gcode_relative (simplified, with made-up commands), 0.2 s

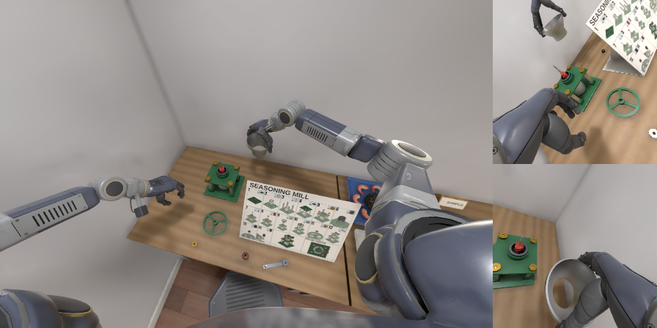R 617 -157 299, 0 0 -100, 86 51 0, 96, tips 14 -19 119, 22 112 120, 4 109 123, -13 107 121, -27 103 103. L 443 219 221, 0 0 -100, -59 81 1, 34, tips 15 -22 124, 24 -71 126, 7 -71 125, -10 -40 66, -21 -39 60. Base. Camera 109 -13 816, 61 -10 -79, -17 -99 0

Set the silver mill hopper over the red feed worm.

T1 G91 G1 X-3.5 Y38.2 Z5.0 A-0.1 B0.1 C1.3 S96.0
T1 M100 (index) -1.0 1.3 0.4
